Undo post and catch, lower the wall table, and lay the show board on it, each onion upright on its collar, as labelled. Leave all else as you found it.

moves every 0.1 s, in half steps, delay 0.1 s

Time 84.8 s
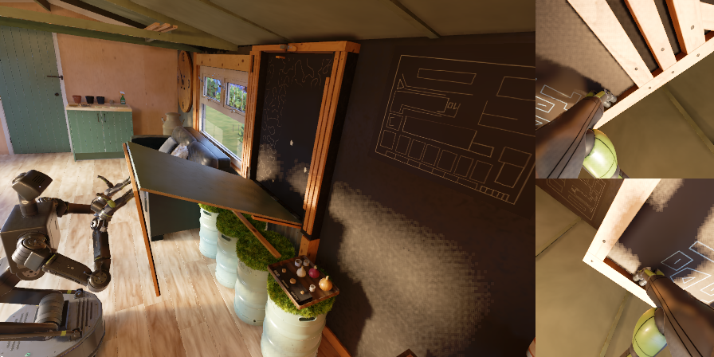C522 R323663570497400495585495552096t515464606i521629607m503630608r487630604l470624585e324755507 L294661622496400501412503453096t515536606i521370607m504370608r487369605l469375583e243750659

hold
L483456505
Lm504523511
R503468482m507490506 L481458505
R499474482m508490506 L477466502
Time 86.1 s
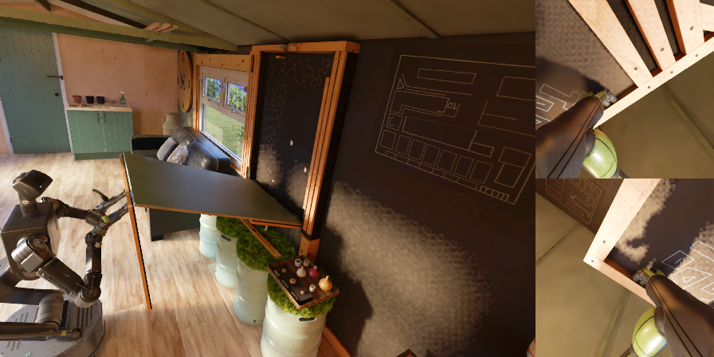C522 R315687565498400496584496554096t515464606i521629607m502633607r487630604l470624585e314769495 L286686617497400503411501454096t515536606i521370607m503367607r487369605l469375583e230764657

R484542473 L465532492m506525512e484512497
R486540473m511485509 L468530495e489508496
R488536476524512476500 L470526495e494506497
R490530476m511484509 L472518495i501500500m506527512e503502496
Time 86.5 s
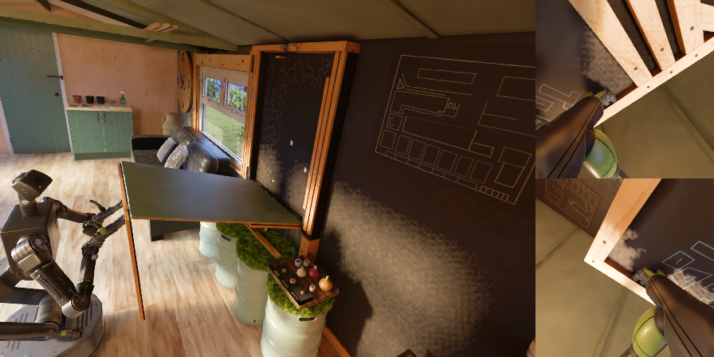C522 R311706563499400496584497554096t515464606i521629607m502633607r487631604l470624585e307774487 L282705615498400503411501454096t515536606i521370607m503366606r487369605l469375583e221771655

R492520476m512483510 L474510496m507527513e509500497
R494510477 L476502498i501501500e514496498
R496502477m512482510 L476494498e520492499
R495494479 L478484498
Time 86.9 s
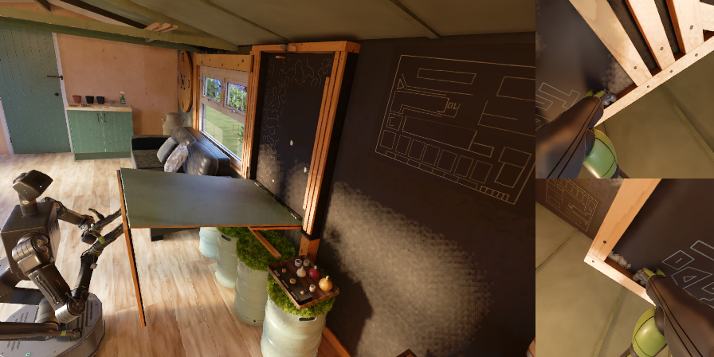C522 R310716562499400497584497554096t515464606i521630607m502633607r487631604l470624585e304776483 L281715614498400503411501454096t515536606i521370606m503366605r488369604l469375583e216773654

R497486479m513481510 L480476499
R499476480m513480511 L482468501i500502501
R501470482 L484460501i500502502
Rm514479511 L485454504
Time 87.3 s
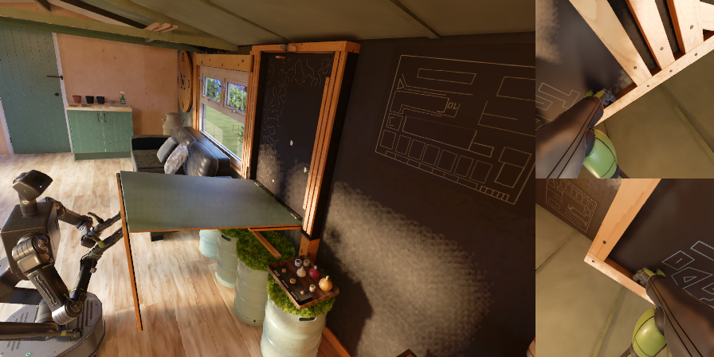C522 R309720561499400497584497554096t515464606i521630607m502633607r487631604l470624585e302777481 L280719614498400503411501454096t515536606i522370606m504365605r488369604l469375583e214775653

Rm514478511 Li499502502m507529513
Rm514477511
Rm514476511
R503460482 L486452502
